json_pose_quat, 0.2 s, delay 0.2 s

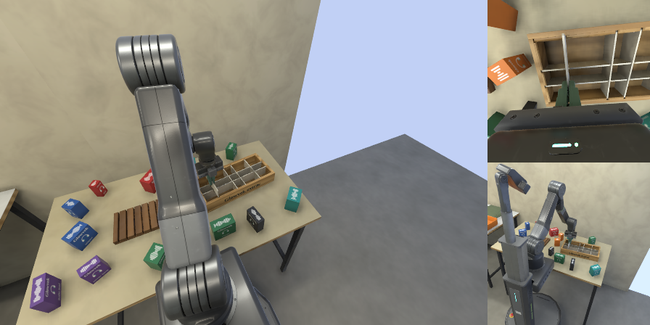R 477 -157 100, 0 0 -100, 8 -100 0, 2. Base. Camera -95 -37 769, 64 -32 -70, -44 -90 0
{"arm": {"position": [0.477, -0.157, 0.100], "rotation": [0.000, 0.999, 0.041, 0.000], "gripper": 0.002}, "base": [0.000, 0.000, 0.000]}

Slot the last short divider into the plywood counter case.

{"arm": {"position": [0.477, -0.156, 0.096], "rotation": [0.000, 0.999, 0.041, 0.001], "gripper": 0.000}}
